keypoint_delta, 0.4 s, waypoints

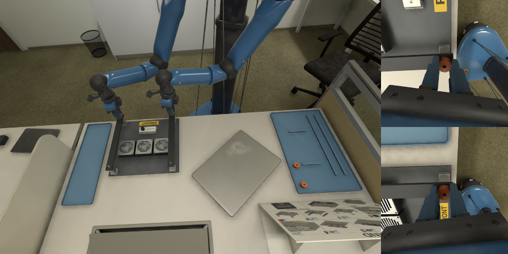R -425 754 607, 0 100 1, -19 -1 98, 22. L -144 753 617, 0 100 0, 20 0 98, 22. Base. Camera 1598, -5 83 56, 100 6 0

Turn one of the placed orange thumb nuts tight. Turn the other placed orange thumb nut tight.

R501500500489501522509501479 L499500500502500477500500524 B500500500
